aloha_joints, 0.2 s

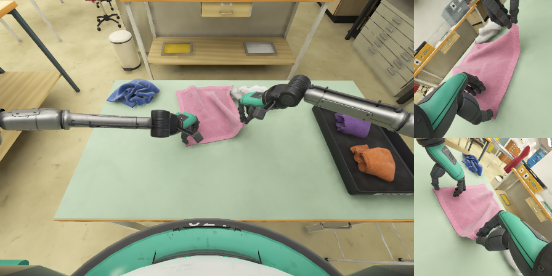R joints 61 54 -80 103 60 -43 14, 490 -138 882, -1 0 -100, 77 64 -1, 0, tips 16 39 126, 22 51 126, 8 52 126, -13 47 122, -28 49 109. L joints 75 40 -110 103 26 -43 72, 464 63 817, 3 -1 -100, -91 42 -3, 48, tips 15 -15 124, 21 -78 125, 4 -79 125, -13 -79 122, -28 -81 109. Torso joints 328. Base. Head 0 54. Camera 93 0 1371, 54 0 -84, 0 -100 0
[1.308, 0.694, -1.926, 1.795, 0.446, -0.742, 1.264, 0.50, 0.015, -0.015, 0.124, 0.021, -0.078, 0.125, 0.004, -0.079, 0.125, -0.013, -0.079, 0.122, -0.028, -0.081, 0.109, 1.061, 0.947, -1.393, 1.801, 1.049, -0.746, 0.237, 0.00, 0.016, 0.039, 0.126, 0.022, 0.051, 0.126, 0.008, 0.052, 0.126, -0.013, 0.047, 0.122, -0.028, 0.049, 0.109, 0.328, 0.000, 0.000, 0.000, 0.000, 0.949]

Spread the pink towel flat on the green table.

[1.296, 0.688, -1.925, 1.781, 0.436, -0.735, 1.267, 0.50, 0.015, -0.015, 0.124, 0.021, -0.078, 0.126, 0.004, -0.078, 0.125, -0.013, -0.079, 0.122, -0.027, -0.081, 0.109, 1.062, 0.945, -1.393, 1.797, 1.052, -0.746, 0.234, 0.00, 0.021, 0.082, 0.100, 0.018, 0.027, 0.113, 0.005, 0.039, 0.119, -0.013, 0.046, 0.122, -0.028, 0.049, 0.109, 0.328, 0.000, 0.000, 0.000, 0.000, 0.949]
